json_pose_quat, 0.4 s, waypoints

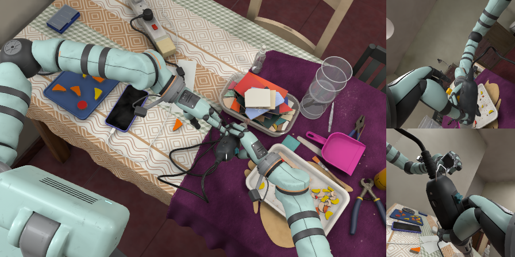R 563 -34 185, -7 78 -62, 36 60 71, 25, tips 14 15 103, 17 51 103, 4 54 105. L 521 -9 274, 15 -50 -85, -12 84 -52, 49, tips 13 2 105, 13 -81 105, 5 -37 62. Base. Camera 126 -202 1155, 38 23 -90, 63 -77 7
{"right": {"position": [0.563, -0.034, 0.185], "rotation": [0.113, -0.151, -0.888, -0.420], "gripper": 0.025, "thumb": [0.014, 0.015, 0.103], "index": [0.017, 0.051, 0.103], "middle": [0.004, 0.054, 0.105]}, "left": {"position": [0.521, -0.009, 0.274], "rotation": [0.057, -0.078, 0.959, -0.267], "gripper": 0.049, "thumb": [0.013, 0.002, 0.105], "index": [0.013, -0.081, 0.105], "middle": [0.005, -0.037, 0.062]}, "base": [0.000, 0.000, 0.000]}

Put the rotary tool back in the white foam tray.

{"right": {"position": [0.572, -0.109, 0.188], "rotation": [0.020, 0.007, -0.957, -0.288], "gripper": 0.010, "thumb": [0.015, 0.023, 0.102], "index": [0.017, 0.047, 0.102], "middle": [0.004, 0.053, 0.105]}}
